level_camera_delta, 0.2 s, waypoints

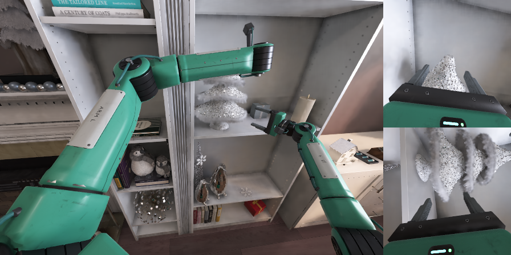R 335 292 631, -63 0 78, 0 -100 -1, 82. L 182 30 664, -13 6 99, 99 0 13, 90. Camera 1472, 0 49 87, 100 0 0

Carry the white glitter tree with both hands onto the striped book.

R479506527500500500500 L496506534499499500500
